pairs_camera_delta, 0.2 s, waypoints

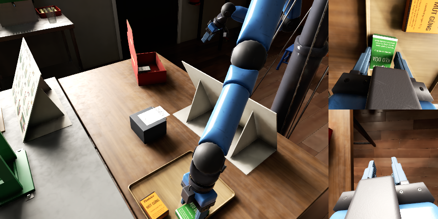R 262 -437 1370, -37 42 83, 72 -43 54, 40. L 83 298 662, -11 81 58, -49 -55 68, 58. Base. Camera 676, 0 -78 -63

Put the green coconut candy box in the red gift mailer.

R: position x=+0 y=+0 z=+0 | L: position x=+0 y=+0 z=+0 grip=-10 | base forward=+0 left=+0 turn_left=+0.0
